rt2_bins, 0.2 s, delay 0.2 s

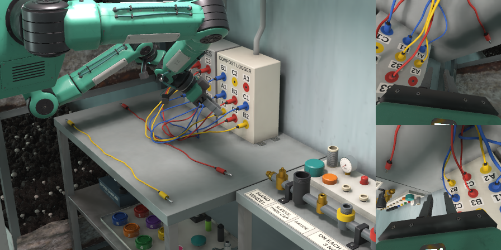R 649 -83 1006, 62 -33 -71, 47 88 0, 28. L 649 276 1036, 58 40 -71, -57 82 0, 28. Base. Camera -375 -1595 1800, 47 78 -42, 85 -53 -3

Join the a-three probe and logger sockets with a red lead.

0 114 113 122 129 128 102 183 114 144 116 127 128 155 183 128 128 128
